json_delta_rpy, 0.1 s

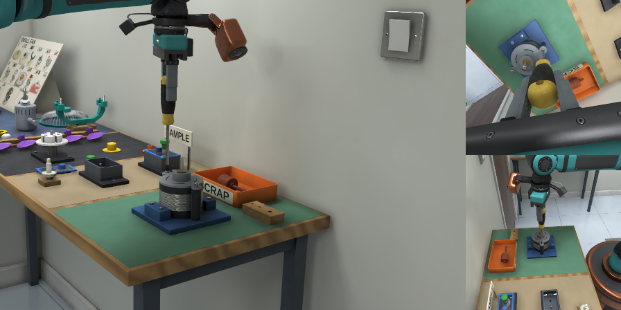R 684 -54 252, 0 0 -100, 63 77 0, 31. Camera -278 -803 442, 83 51 -25, 53 -85 4

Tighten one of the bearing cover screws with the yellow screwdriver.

{"arm": {"rotation": {"roll": 0.0, "pitch": -0.1, "yaw": -11.6}, "grip": 0.20}}
